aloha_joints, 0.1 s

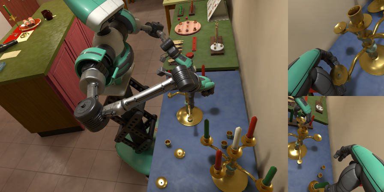R joints 108 73 -90 92 119 -76 -41, 479 -313 424, 0 1 -100, 50 87 0, 72, tips 15 3 124, 24 90 125, 6 90 126, -10 40 66, -21 39 60. L joints 43 45 -60 130 30 -81 51, 395 62 211, 0 0 -100, -94 34 1, 51, tips 15 -12 124, 24 -79 126, 6 -79 126, -10 -42 57, -22 -41 52. Torso joints 342. Base. Camera 503 -862 1022, -29 65 -70, 96 20 -22
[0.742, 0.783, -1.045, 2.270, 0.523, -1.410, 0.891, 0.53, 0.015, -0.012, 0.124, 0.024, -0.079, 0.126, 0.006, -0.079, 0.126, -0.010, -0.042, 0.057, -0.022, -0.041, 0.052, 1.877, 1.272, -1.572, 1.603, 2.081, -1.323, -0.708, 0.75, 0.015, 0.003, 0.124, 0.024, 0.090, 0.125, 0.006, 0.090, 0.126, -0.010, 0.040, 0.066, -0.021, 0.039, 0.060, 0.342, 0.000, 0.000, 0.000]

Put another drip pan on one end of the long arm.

[0.710, 0.800, -1.052, 2.248, 0.496, -1.340, 0.884, 0.38, 0.015, -0.021, 0.124, 0.023, -0.075, 0.125, 0.006, -0.074, 0.125, -0.011, -0.042, 0.057, -0.021, -0.041, 0.052, 1.877, 1.271, -1.572, 1.603, 2.081, -1.323, -0.708, 0.76, 0.015, 0.003, 0.124, 0.024, 0.090, 0.125, 0.006, 0.090, 0.126, -0.010, 0.041, 0.066, -0.021, 0.039, 0.060, 0.342, 0.000, 0.000, 0.000]
